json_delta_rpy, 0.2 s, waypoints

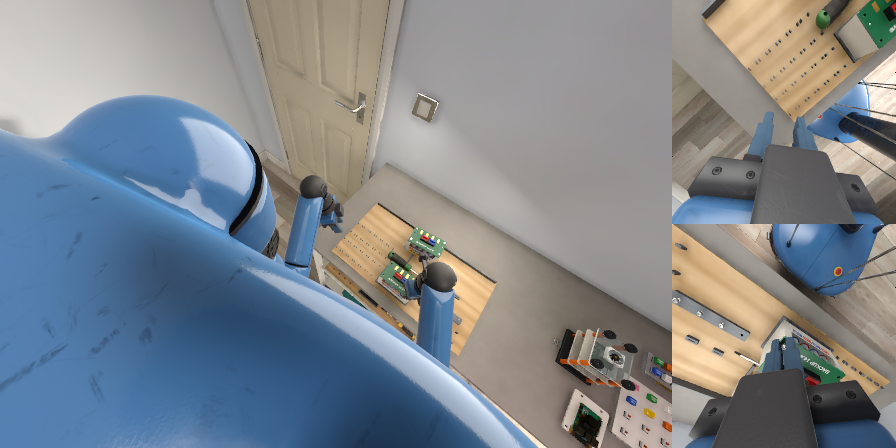R 361 -49 99, 0 0 -100, -72 69 0, 7. L 377 293 155, 20 -26 -95, -78 -62 0, 30. Base. Camera 79 43 874, 36 32 -88, 66 -75 0

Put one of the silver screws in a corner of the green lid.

{"right": {"position": {"x": -0.1, "y": 0.1, "z": -1.4}, "rotation": {"roll": 0.0, "pitch": 0.0, "yaw": -0.7}, "grip": 0.16}, "left": {"position": {"x": -0.1, "y": 0.2, "z": -0.9}}, "base": {"forward": -0.3, "left": -0.2, "turn_left": 0.0}}
